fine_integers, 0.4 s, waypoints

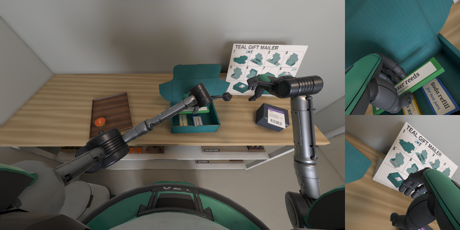R 509 -338 198, 26 -5 -97, 94 -21 26, 45, tips 15 17 124, 21 77 126, 5 77 125, -13 77 121, -28 79 109. L 482 -87 101, -1 0 -100, -100 -6 1, 25, tips 17 -28 124, 21 -68 125, 4 -68 125, -12 -68 121, -27 -65 109. Base. Head 2 50. Camera 102 2 561, 60 3 -80, 4 -100 0
50934,-33841,19771,22909,18300,2530,4482,1528,1692,12392,2090,7681,12553,454,7668,12529,-1260,7714,12134,-2778,7914,10947,48235,-8733,10135,22809,-21434,-136,2523,1652,-2797,12373,2090,-6840,12542,445,-6800,12503,-1216,-6780,12129,-2703,-6540,10894,0,0,0,434,8728

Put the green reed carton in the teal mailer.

50935,-33745,19796,22902,18305,2527,4448,1531,1691,12392,2112,7690,12495,456,7671,12525,-1258,7748,12114,-2783,7926,10947,49372,-8504,3910,22792,-21391,1,1037,1703,-3868,12082,2061,-6171,12316,461,-6420,12391,-1190,-6519,12111,-2707,-6528,10893,4,8,1,438,8724
